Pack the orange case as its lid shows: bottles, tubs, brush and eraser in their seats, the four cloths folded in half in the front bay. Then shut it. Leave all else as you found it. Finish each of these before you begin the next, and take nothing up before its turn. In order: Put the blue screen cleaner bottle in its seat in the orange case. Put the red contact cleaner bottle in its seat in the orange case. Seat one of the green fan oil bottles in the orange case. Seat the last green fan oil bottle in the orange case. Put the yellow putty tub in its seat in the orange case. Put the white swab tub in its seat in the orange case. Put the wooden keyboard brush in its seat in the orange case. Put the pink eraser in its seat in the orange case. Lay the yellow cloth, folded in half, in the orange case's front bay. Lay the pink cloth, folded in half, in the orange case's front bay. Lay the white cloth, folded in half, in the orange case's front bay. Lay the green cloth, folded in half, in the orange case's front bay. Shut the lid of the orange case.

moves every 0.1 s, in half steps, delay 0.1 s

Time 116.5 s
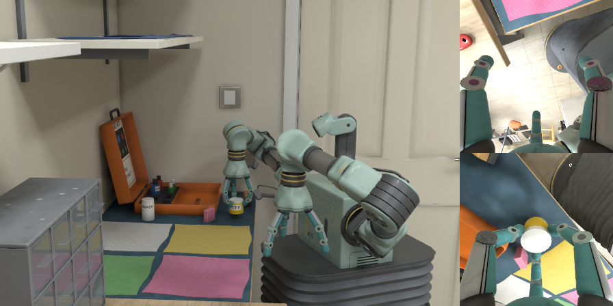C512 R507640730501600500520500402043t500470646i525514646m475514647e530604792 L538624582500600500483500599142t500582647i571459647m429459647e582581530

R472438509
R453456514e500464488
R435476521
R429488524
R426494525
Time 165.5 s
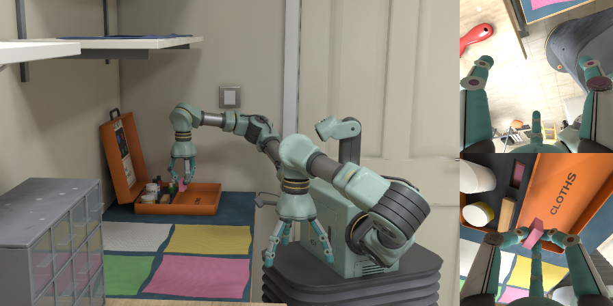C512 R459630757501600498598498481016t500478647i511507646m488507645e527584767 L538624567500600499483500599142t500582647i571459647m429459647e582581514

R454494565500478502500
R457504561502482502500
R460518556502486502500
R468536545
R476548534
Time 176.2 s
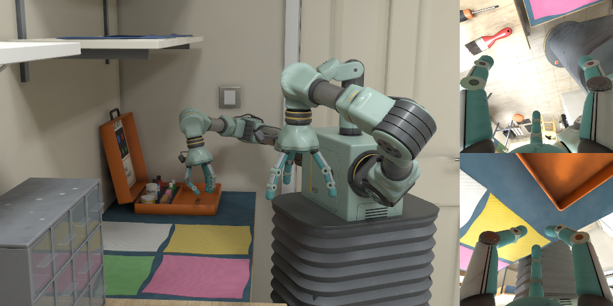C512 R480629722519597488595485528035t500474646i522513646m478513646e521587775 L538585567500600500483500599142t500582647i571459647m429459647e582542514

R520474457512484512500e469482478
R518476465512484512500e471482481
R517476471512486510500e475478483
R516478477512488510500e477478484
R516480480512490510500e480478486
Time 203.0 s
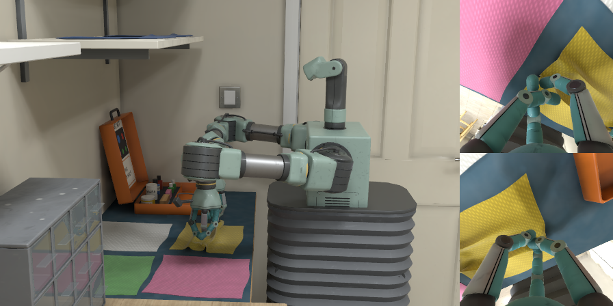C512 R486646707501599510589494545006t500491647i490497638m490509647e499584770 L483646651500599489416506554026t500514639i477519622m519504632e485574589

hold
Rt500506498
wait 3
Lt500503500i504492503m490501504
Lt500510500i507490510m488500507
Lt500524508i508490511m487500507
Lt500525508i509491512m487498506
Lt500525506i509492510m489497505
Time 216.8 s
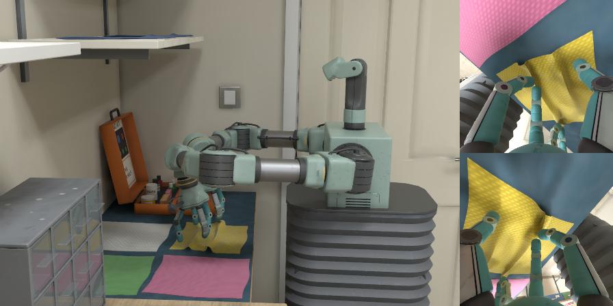C512 R489647701527596496595472486048t500427647i510505646m490505646e511592762 L480647661527596496405528514048t500573647i510494646m490494646e494581600

hold
R500500500
R502500500500500500500
hold
hold
hold
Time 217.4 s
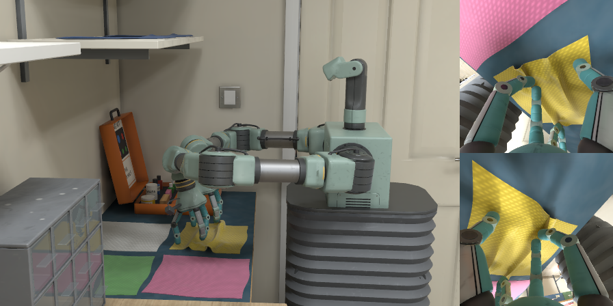C512 R488648701527596496595472486048t500427647i510505646m490505646e511592762 L479648661527596496405527514048t500573647i510494646m490494646e494581600

R504502499 L504502499
R504504499 L504504499
R504508499 L504506499
R504508499 L504506501
R506508501 L504506501
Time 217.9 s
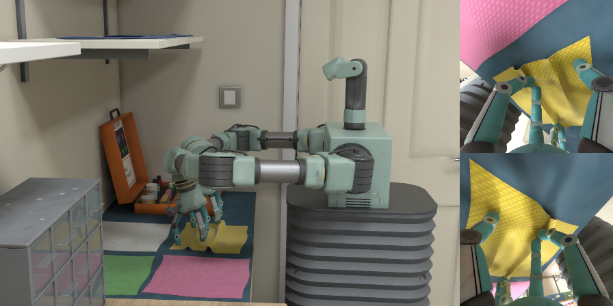C512 R489649701527596496595473486048t500427647i510505646m490505646e511593762 L479649661527596496405527514048t500573647i510494646m490494646e494582600

R506508501 L506508499
hold
hold
hold
L502504500
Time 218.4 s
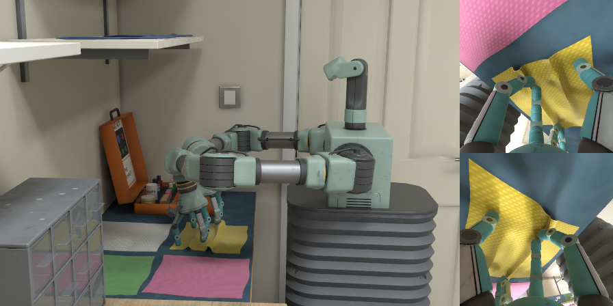C512 R489649701525597496596474486048t500426647i510505646m490505646e512593762 L479649661525597497404526514048t500573646i510494646m490494646e494582600

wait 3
R500504500 L502504500
R496504499 L498504500
R492506501 L496506499
R488508500 L494506499
R486508500 L492506499
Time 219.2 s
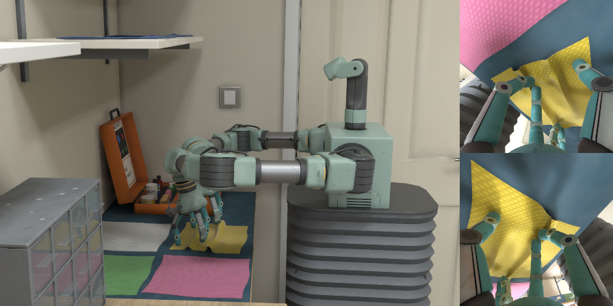C512 R488649701525597496596474486047t500429647i510505646m490505646e511593762 L479649661526597496404526514047t500571647i510494646m490494646e494582600

R484508499t500497499 L490508498
R484510499 L488508500
R482510499 L488508498
R482510499t500492499 L488510498
R480510498 L488510498
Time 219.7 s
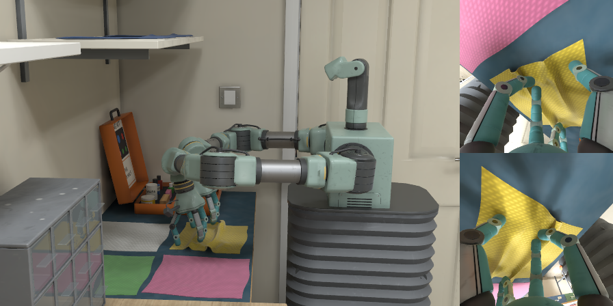C512 R486649701526597496595474485041t500437648i510505646m490505646e511593760 L477649661526597497404526514043t500566648i510494646m490494646e494582601

R480510498 L486510498
R480510498t500488498 L486510498
R480510498 L484510497t500509498
R480512500 L484510497
R480510500t500486498 L484510497
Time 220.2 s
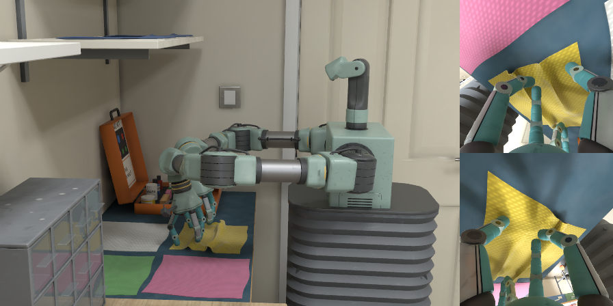C512 R482649701526596496595474485038t500443648i510505646m490505646e510592758 L475649661526597497404526514040t500561648i510494646m490494646e494582602

R480510500t500486498 L484510497
R482510501t500486498 Lt500512499
R486510500 L491510496t500512499
Rt500486499
Rt500486499
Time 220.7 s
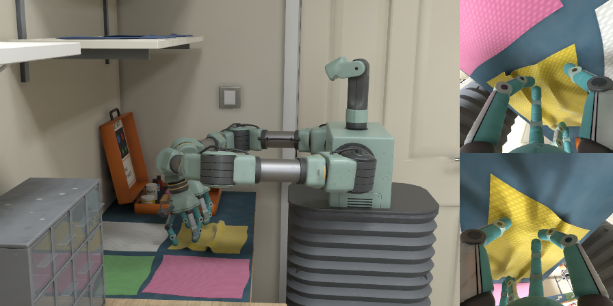C512 R479650701526596496595473486035t500446648i510505646m490505646e509592756 L473650661526596497405526514038t500557648i510494646m490494646e493582604

Rt500486499
hold
Rt500486499
R492506501t500486499 L492508497
R490504500 L489506496
R488504500t500486499 L487506496
R486506500 L489506496
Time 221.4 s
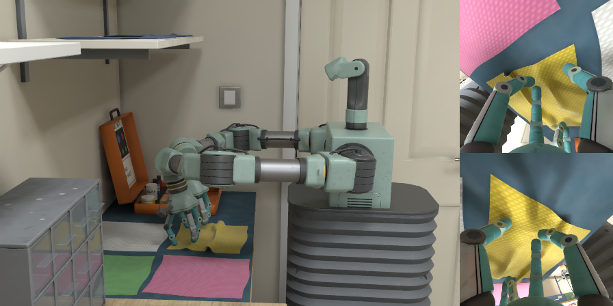C512 R478650701526596496595473486035t500446647i510505646m490505646e509591756 L472650661526596497405526514037t500557648i510494646m490494646e493582604

R487506502 L490506498
R487506502 L488506498
R487506502 L488506498
R486506501 L488506498
R486506500 L488506498
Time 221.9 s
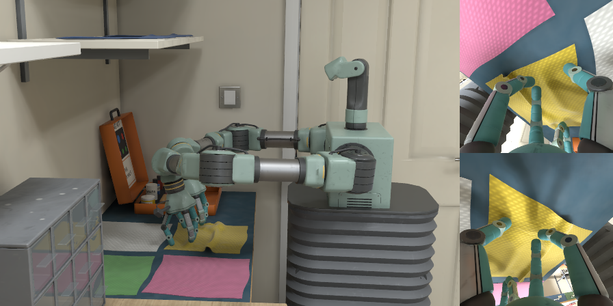C512 R476650701527596496595473486035t500446647i510505646m490505646e509591755 L470649661526596497405526514038t500558648i510494646m490494646e493582605

R488506500 L490506498
L492506499
Lt500513498
hold
hold
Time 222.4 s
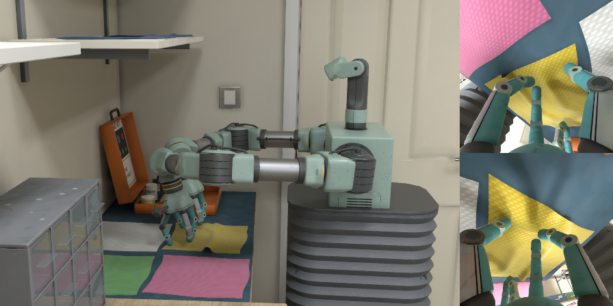C512 R475650701527596496595473486035t500446647i510505646m490505646e508591753 L469649661526596496405527514039t500559648i510494646m490494646e493582606

hold
R500500502 L500502498t500511499
R504494503 L502496498
R510488502500500502500 L511490498500500502500
R520484500501500506500t500490500 L521486498499500504500t500510499
R535484498501500514500t500492500 L535486498502498513500
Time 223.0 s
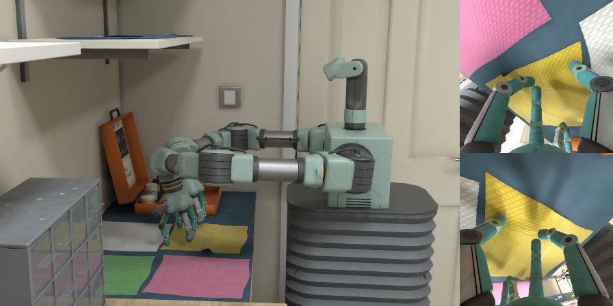C512 R475649701526596496595474486042t500435647i510505646m490505646e508590754 L469649661526597496404526514045t500568647i510494646m490494646e493581605

R550486495502498521500t500493500 L549488499502498521500t500503499
R556492494503498527500 L555492498503498527500t500502500
R558496492505498529500 L557496498503500529500
R552500493503498527500 L551500499503500529500
R548502494504500525500 L547504498504500525500
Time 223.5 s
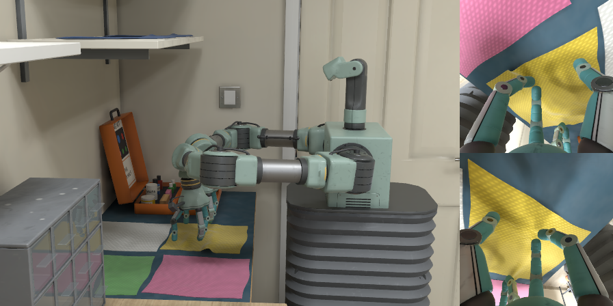C512 R484648700510600499599490487048t500427647i510505646m490505646e511590762 L478648660510599498401510513048t500573647i510494646m490494646e495580596

R541508497501500516500 L541510499503500517500
R539514499 L539514499
R531516499 L531516499
R524514500 L522512500
L514508500
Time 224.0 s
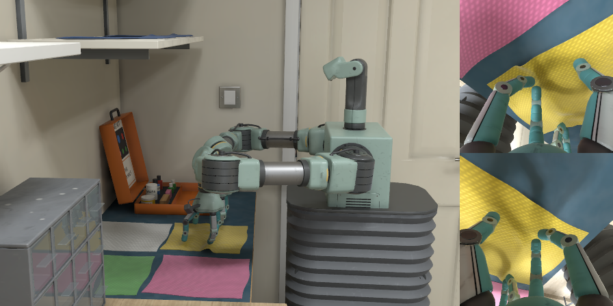C512 R491650699501600500599499487048t500427647i510505646m490505646e513593766 L485650660501600500401501513048t500573647i510494646m490494646e496582592

hold
hold
hold
R504500499
R508502499 L511500498
R513504498 L517504497
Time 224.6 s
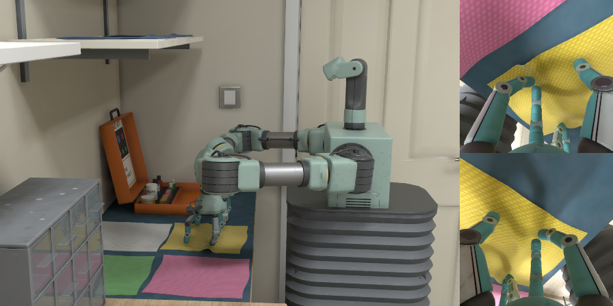C512 R493651699501600500599499487048t500427647i510505646m490505646e513594766 L486651660501600500401501514048t500573647i510494646m490494646e496583591

R511506498 L519506497
R508508499 L512506500
R504508499 L506506501
R502508500 L502506500
R502508500 L502508500
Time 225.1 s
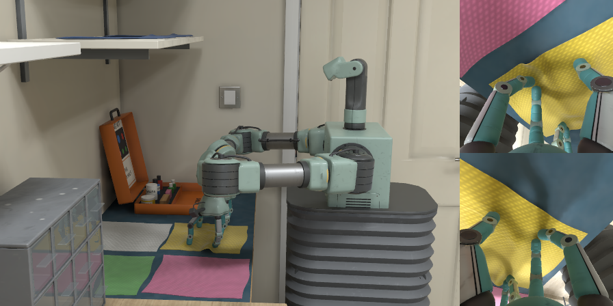C512 R494653699501600500599499487048t500427647i510505646m490505646e513595766 L489653660501600500401501514048t500573647i510494646m490494646e496584591

R502508500 L502508500
R502506500 L502508500
R502508500 L502508498
R502506500m500501501
L502506498
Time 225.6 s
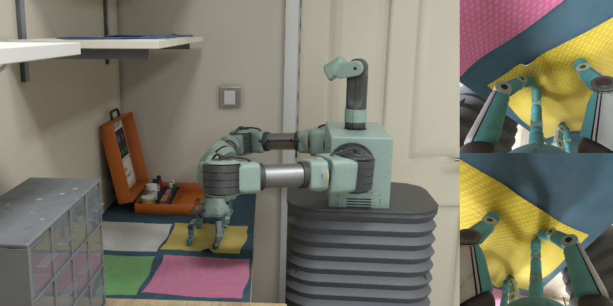C512 R494654699501600500599499487048t500427647i510505646m490505646e514596766 L489654660500600500401501514048t500574647i510495646m490495646e496585591

hold
hold
L502504500
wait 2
Rt500521502
Rt500527503
Rt500527502
R504506501t500524499
Rt500521498
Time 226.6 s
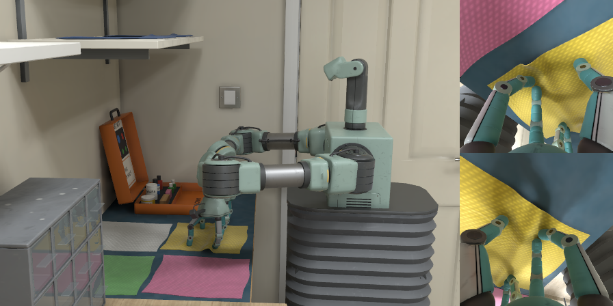C512 R493653699499600500599501487037t500444649i510506646m490507647e514596766 L489654660501600500401501513048t500574647i510495646m490494646e496585591

Rt500518498
hold
hold
hold
Lt500481502
Lt500473503
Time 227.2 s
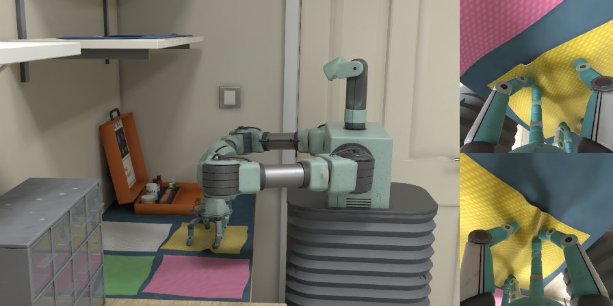C512 R493653699499600500599501487027t500458648i510505646m490506646e514596766 L489654660501600500401501513048t500574647i510495646m490494646e496585591

Lt500473502
Lt500475500
L507506497t500476499
Lt500478499
Lt500480499
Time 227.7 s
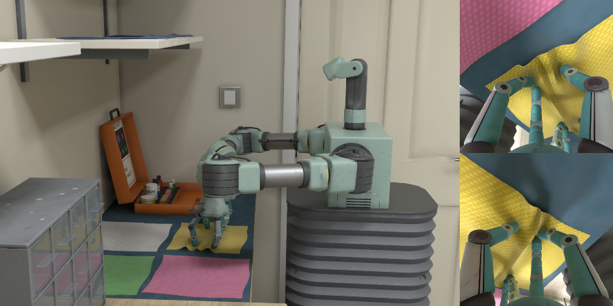C512 R493653699499600500599501487027t500459648i510506646m490506647e514596766 L488653660499600500401499513033t500550649i510494646m490494646e496584591

Lt500481499
Lt500482498
Lt500482498
Lt500482497
hold
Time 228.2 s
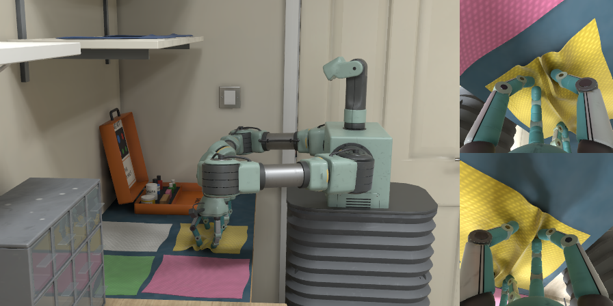C512 R493653699499600500599501487027t500458648i510506646m490506647e514596766 L487653660498600500401498513023t500535649i510494646m490494646e496584591

Lt500487498
hold
hold
Rt500515499i495498499m504497499
Rt500510503
Rt500514501
